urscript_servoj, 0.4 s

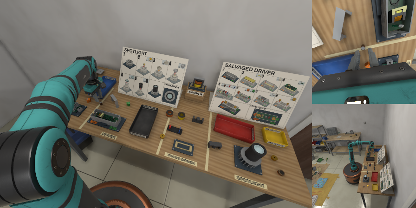R joints -49 1 107 0 72 -59, 451 447 63, 0 -1 -100, -95 -32 1, 25. Base. Camera 158 -193 674, 56 40 -73, 60 -80 2
servoj([-0.8542, 0.0175, 1.8643, -0.0023, 1.2649, -1.0367])
rq_move(197)
set_base([0.000, 0.000, 0.0000])

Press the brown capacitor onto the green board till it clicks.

servoj([-0.8550, 0.0250, 1.8681, -0.0017, 1.2489, -1.0367])
set_base([0.000, 0.000, 0.0002])
